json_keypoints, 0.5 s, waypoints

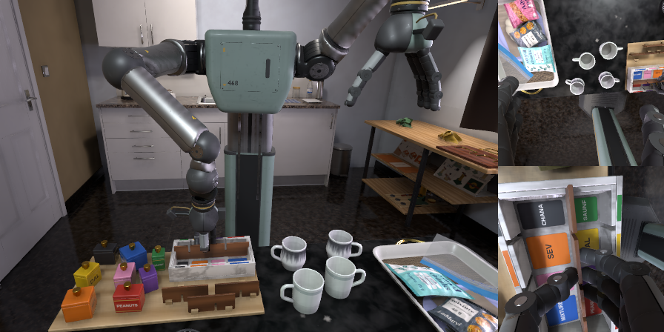R 464 -103 822, -20 -4 -98, -97 -15 21, 0, tips 0 -11 144, 23 6 146, 0 6 146, -23 6 146. L 567 292 1255, 0 0 -100, 0 -100 0, 126, tips 0 76 145, 23 -74 147, 0 -74 147, -23 -74 147. Base. Camera 1136 40 1322, -93 -3 -35, -4 100 2
{"right": {"points": [488.2, -97.6, 939.6, 473.6, -101.1, 820.1, 454.3, -104.1, 824.3], "thumb": [0.0, -10.8, 144.3], "index": [23.0, 5.8, 146.1], "middle": [0.0, 6.3, 145.7], "ring": [-23.0, 6.2, 145.7]}, "left": {"points": [567.4, 292.2, 1375.0, 567.2, 219.0, 1255.0, 567.2, 365.1, 1254.9], "thumb": [0.0, 75.7, 144.9], "index": [23.0, -74.1, 146.5], "middle": [0.0, -74.1, 146.5], "ring": [-23.0, -74.0, 146.5]}, "base": [0.0, 0.0, 0.000]}

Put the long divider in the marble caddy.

{"right": {"points": [488.6, -97.1, 933.3, 474.1, -100.6, 813.8, 454.7, -103.6, 818.0], "thumb": [0.0, -9.7, 143.3], "index": [23.0, 5.3, 145.6], "middle": [0.0, 6.3, 145.2], "ring": [-23.0, 5.8, 145.2]}, "left": {"points": [567.5, 292.1, 1375.0, 567.2, 218.9, 1255.1, 567.2, 365.0, 1254.9]}, "base": [-0.1, -0.1, 0.000]}
